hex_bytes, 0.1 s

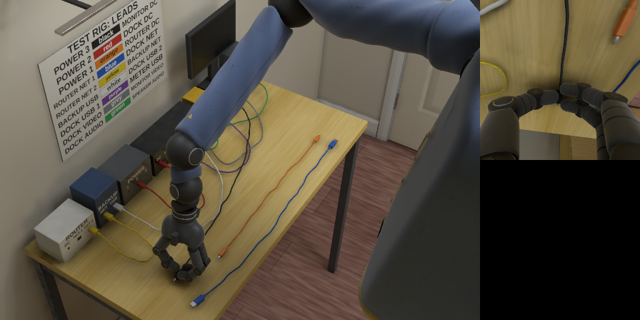R -148 1357 999, -10 97 -21, 91 0 -42, 2, tips 0 -14 159, 15 9 160, -15 12 161. Base. Camera 1370, 0 69 72, 100 0 0

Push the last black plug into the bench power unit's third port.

7F68077BD800800800FFF8008157F8800800800800800800800800800
